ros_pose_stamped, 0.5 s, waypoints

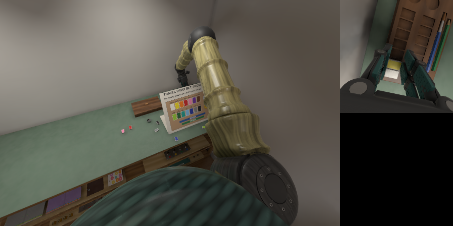R 838 -706 50, -7 -32 -94, -98 18 1, 29. Base. Head -33 48. Camera 117 -45 726, 56 -37 -74, -55 -83 0
pose: {position: {x: 0.8384, y: -0.7056, z: 0.0502}, orientation: {x: 0.632, y: -0.757, z: 0.104, w: 0.131}}
gripper: {position: 0.0292}
base: {forward: 0.0000, left: 0.0000, turn_left: 0.000}
head: {pan: -0.584, tilt: 0.832}

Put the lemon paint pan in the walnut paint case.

pose: {position: {x: 0.8370, y: -0.7058, z: 0.0454}, orientation: {x: 0.631, y: -0.757, z: 0.104, w: 0.130}}
gripper: {position: 0.0234}
head: {pan: -0.573, tilt: 0.826}
